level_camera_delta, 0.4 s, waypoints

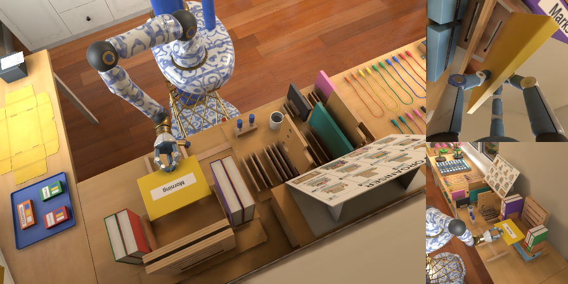R -235 954 343, 24 -12 -96, -1 -99 12, 9, tips 0 -21 146, 7 5 142, -7 5 142. Base. Camera 1129, -8 90 42, 100 9 0

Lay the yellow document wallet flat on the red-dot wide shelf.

R517516460497500497491t500526485i499486495m502485494 B500500500
